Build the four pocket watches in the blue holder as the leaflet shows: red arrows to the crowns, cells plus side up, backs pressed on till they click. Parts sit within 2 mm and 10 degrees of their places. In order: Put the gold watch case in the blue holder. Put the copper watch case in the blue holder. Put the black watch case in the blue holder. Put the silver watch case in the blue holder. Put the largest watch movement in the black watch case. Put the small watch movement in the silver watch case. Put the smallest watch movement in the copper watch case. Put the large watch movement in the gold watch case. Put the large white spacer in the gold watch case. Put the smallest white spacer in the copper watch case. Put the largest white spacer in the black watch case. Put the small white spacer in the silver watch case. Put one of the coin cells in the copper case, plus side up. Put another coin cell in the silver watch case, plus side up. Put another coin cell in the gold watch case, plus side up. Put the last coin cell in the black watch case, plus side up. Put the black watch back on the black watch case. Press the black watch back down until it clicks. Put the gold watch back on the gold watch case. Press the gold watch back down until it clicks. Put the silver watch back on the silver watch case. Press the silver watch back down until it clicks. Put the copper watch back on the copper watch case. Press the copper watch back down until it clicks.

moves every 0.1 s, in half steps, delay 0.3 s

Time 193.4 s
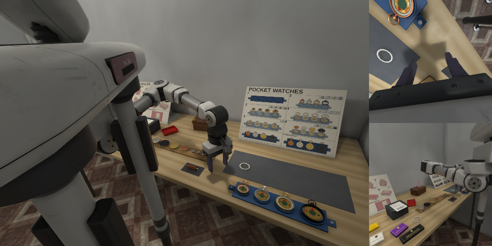C526 R512626392500600500410500457063e451557463

R402502597501516502500
R400502598501516502500
R397502595501514502500
R396500593500512500500
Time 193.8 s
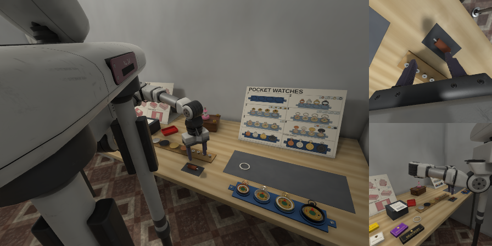C526 R492626414501600500406501467063e418559471

R392500588500508500500
R388500583
R386500577501502502500
R385500574
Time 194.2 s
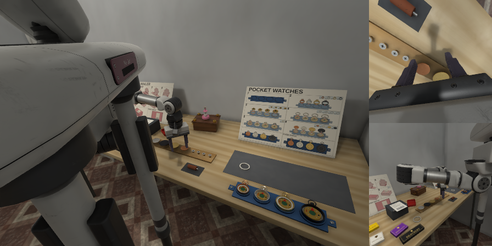C526 R471626433501600500403501476063e382561465

R381500569e375514402
R377500566e387514393
R374500563e403512389
R377502559e419512394
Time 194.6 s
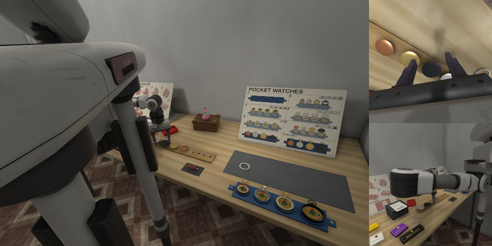C526 R446626449500600500403500478063e353563447

R389512552
R406526544
R440534527
R471534513
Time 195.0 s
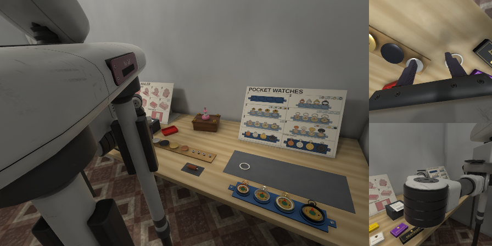C526 R420626461501600500403501478063e336566425

R493522505
hold
hold
hold
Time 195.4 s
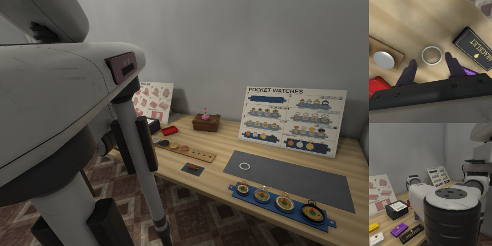C526 R409633466500600500403500478063e333569419

R500500500
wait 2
R498506501
R496514501
R496520501
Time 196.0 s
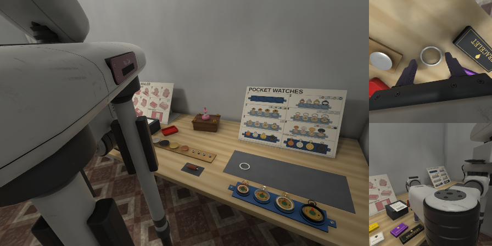C526 R409633466500600500403500478063e333569420

R500520500
R502516499
R501510502500500500486
R501504502
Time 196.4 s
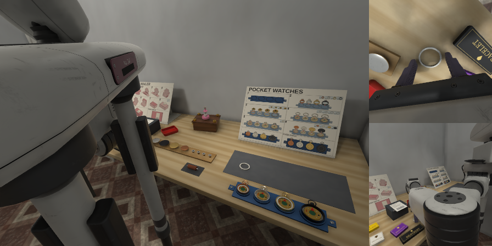C526 R409637466500600500403500478063e332571420

hold
hold
hold
hold
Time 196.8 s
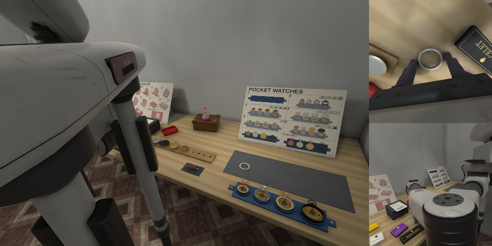C526 R409638467500600500403500478063e333572420

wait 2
R500486500
R502468499
R512448493
R528438483
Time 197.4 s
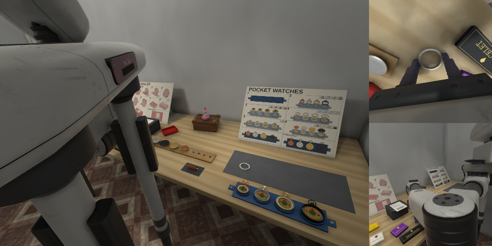C526 R409638467500600500403500478052e333571420

R563446468
R595466451
R617486441
R622498437
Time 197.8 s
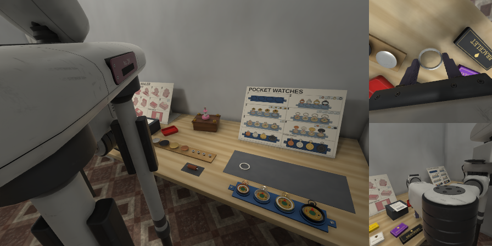C526 R413627464500600500403500477052e335565424

R622500437
R622502437e613492607
R623502436e629496603
R621502435
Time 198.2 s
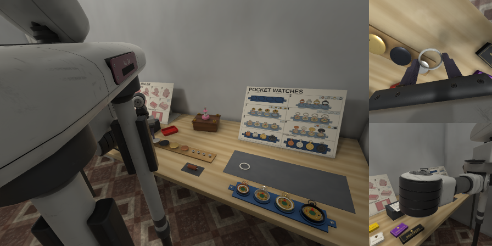C526 R437624452499600500403499478052e351561445

R620500433
R619502431
R618502428
R615500426
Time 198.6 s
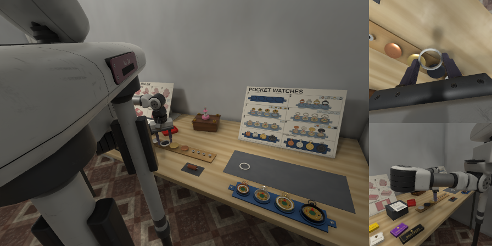C526 R463624439499600500403499478052e381559464

R612500423
R611500420
R609500414
R605500411
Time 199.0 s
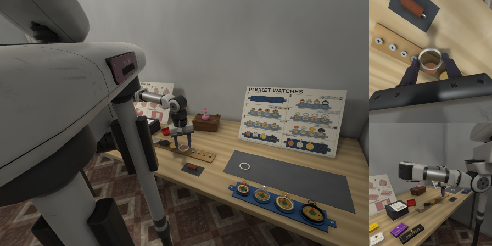C526 R487624424499600500403500477052e415557471

R602502408
R601502406
R601500404
R599500405
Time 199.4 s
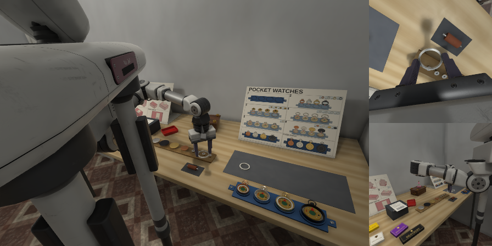C526 R510625406499600500403499477052e447557464

R599500405
R599500405
R599500405
R600500407
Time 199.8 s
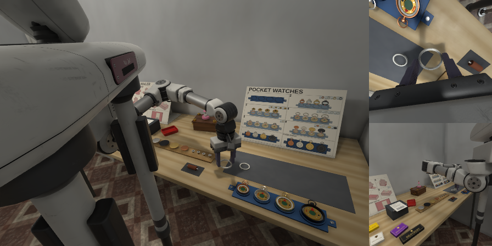C526 R530625386499600500403499477052e473558449

R601500406
R601500404
R599500405501500497500
R598500408
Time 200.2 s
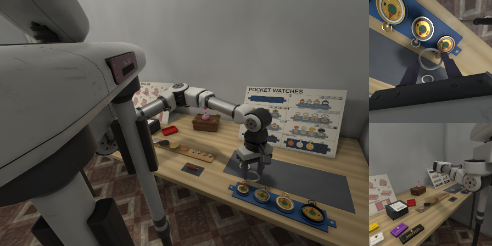C526 R551624366499600500403499477052e491560428

R592506416
R579512427
R555518454
R529522476
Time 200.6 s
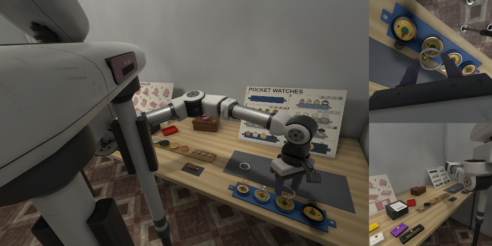C526 R571624346499600500403499477052e503564399

R513518495
hold
R503500503
hold
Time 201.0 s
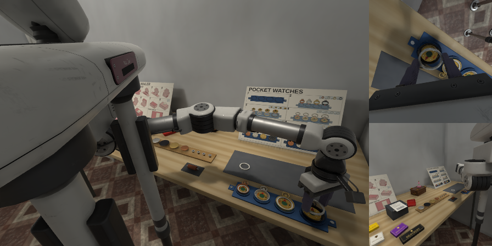C526 R581628336499600500403499477052e505568384

hold
hold
R499506503
R499510503
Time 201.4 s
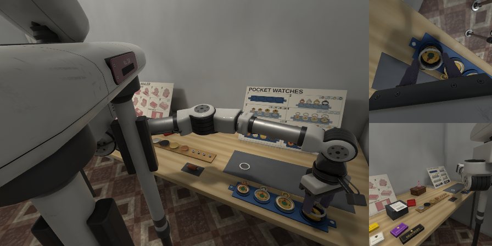C526 R581629336500600500403500477052e505568384

R499514503
R500516500
R500516500
R500512500
R500508500
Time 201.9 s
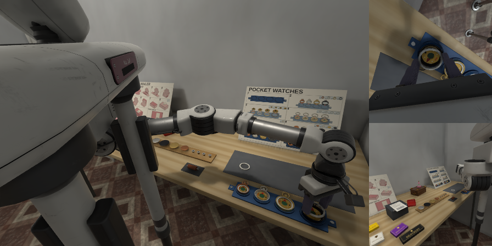C526 R581631337500600500403500477052e505569385

R500506500500500500505
hold
hold
hold
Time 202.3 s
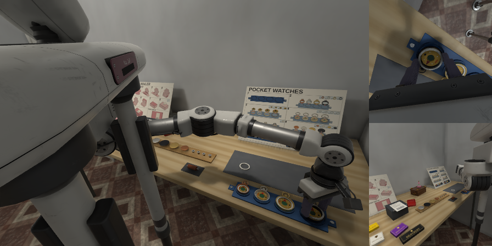C526 R581633337500600500403500477052e505570385

hold
hold
R500486500
R499472503
R489462521
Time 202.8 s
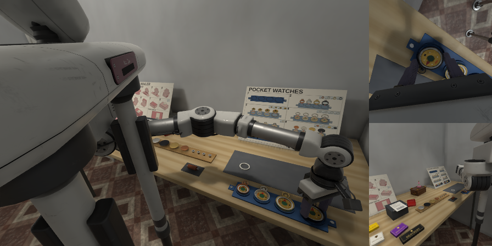C526 R581633337500600500403500477057e505570385

R476464545500500500496
R462474576
R449488596
R441498610
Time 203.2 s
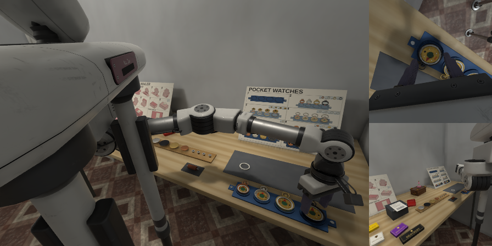C526 R579628340500600500403500477057e504566392

R439500615
R437500616
R437500616
R439502617499500503500
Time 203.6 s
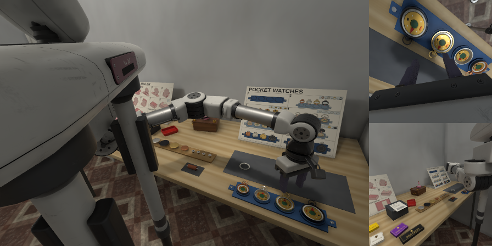C526 R569625360501600500403501478053e496562419

R441506614
R448518599
R457530578
R473536549
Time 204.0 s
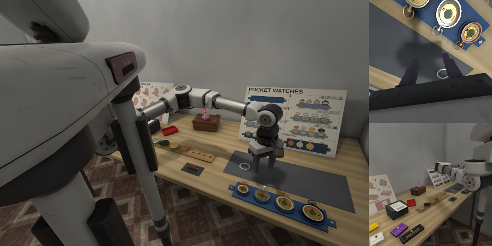C526 R556625384501600500403501478053e482561440

R489532521
R498522505
hold
hold
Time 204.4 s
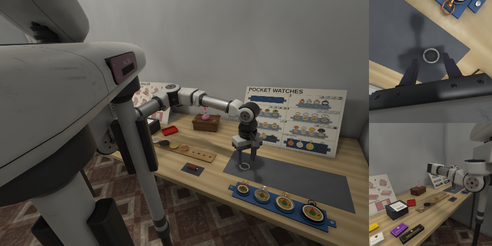C526 R548631398500600500403500478053e474563449

hold
hold
R502506499
R502512499
R502518499
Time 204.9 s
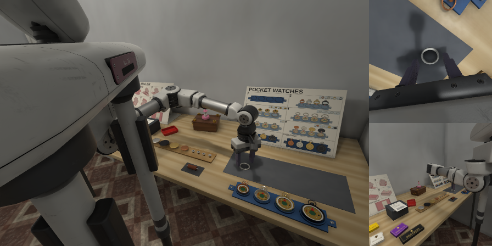C526 R548633398500600500403500478053e475564449

R500518500
R500514500
R500510500500500500487
hold
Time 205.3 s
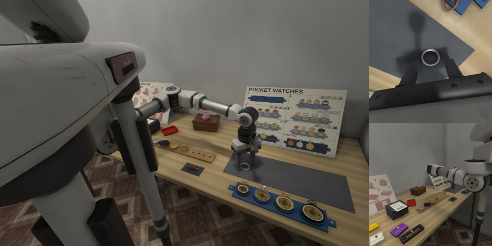C526 R549636398500600500403500477053e475565448

hold
hold
hold
hold
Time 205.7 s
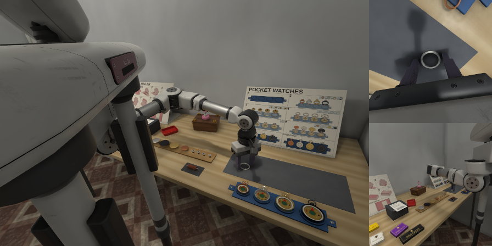C526 R549637398500600500403500477043e475566448

R500486500
R499470498
R501450487
R501442470
R502450433
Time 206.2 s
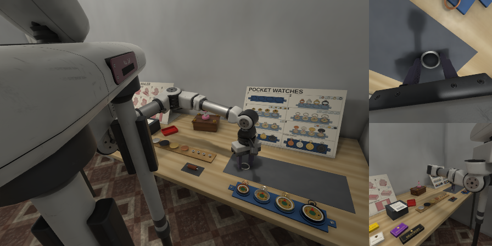C526 R549636398500600500403500477043e475565448

R504468398
R504484375
R504496370
R503506383
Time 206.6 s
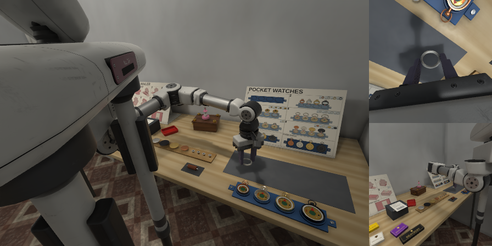C526 R549625388500600500403500477043e480560442

R503514401
R501520435
R501524468
R501518491
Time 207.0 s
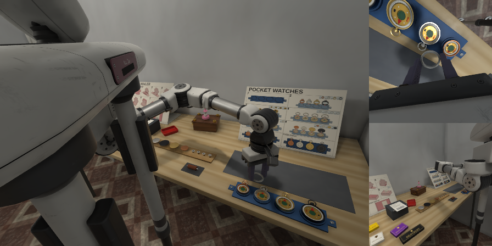C526 R550625363500600500403500478043e491560428

hold
hold
hold
hold
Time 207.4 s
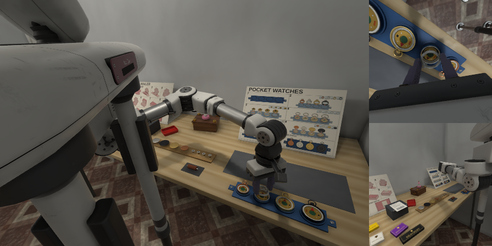C526 R550629356500600500403500477043e493562425

R500504500
R499510498
R499514498
R500514500
R500514500
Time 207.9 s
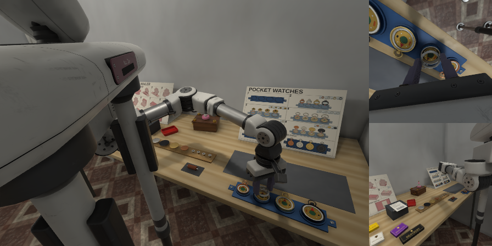C526 R550630356500600500403500477043e493562425

R500512500
R500508500
R500504500500500500505
R500502500
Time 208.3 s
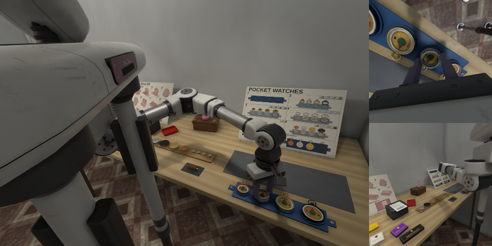C526 R550632356500600500403500477043e493563425

hold
hold
hold
hold
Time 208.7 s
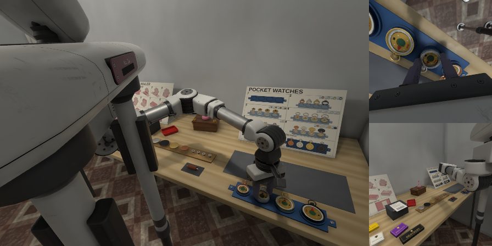C526 R550633356500600500403500478048e493564425

R500486500
R498472505
R487462522
R474462544500500500478
R458474576
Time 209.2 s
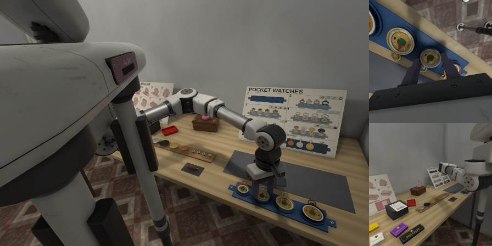C526 R550630357500600500403500477048e493562425

R443488598
R435496612e416496596
R434498613e410498590
R432500615e401500584
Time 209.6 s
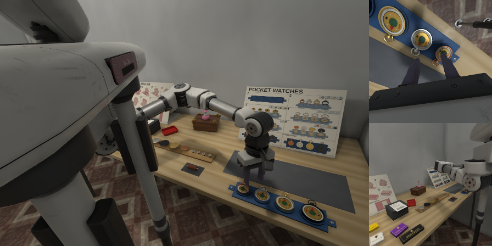C526 R542625371500600500403500478031e483558439

R432500615
R432500615
R434502613
R440508602
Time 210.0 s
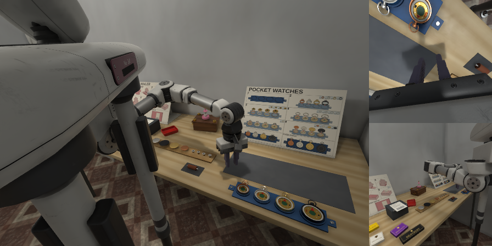C526 R528625395501600500403500478026e463558457

R449514586
R467522555
R483526528
R495520510
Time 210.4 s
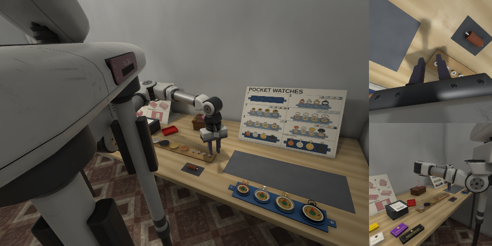C526 R515626416500600500403500478026e441559467

hold
hold
hold
hold
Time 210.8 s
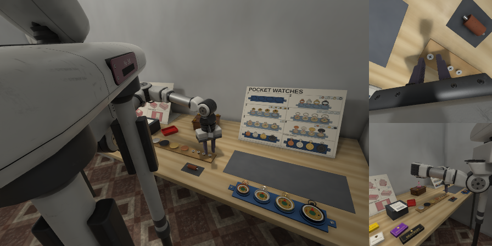C526 R513630420500600500403500478026e438560468

R500506500
R500514500
R500518500
R500518500
R502514499
R500508500500500500486
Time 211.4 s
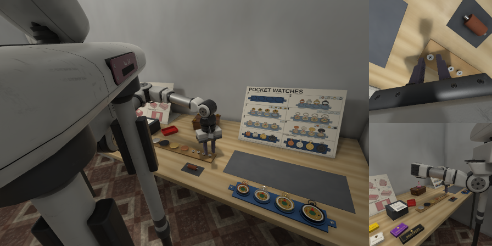C526 R513632420500600500403500478026e438561468

R500504500
hold
hold
hold
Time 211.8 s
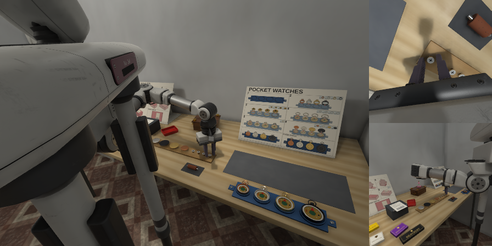C526 R513634420500600500403500477026e438562468

hold
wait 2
R500486500
R501472497
R510458481
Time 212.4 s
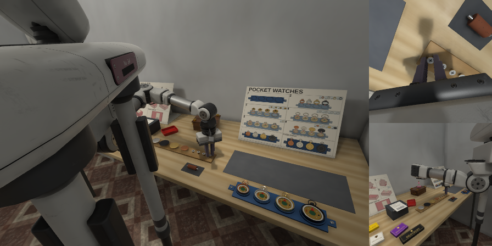C526 R513634420500600500403500477015e438562468

R520454456
R533466423
R543482398
R550494383
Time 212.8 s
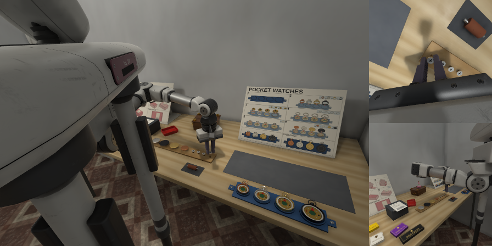C526 R515627415500600500403500477015e442558467

R552500378
R553502375
R552502378
R546506391
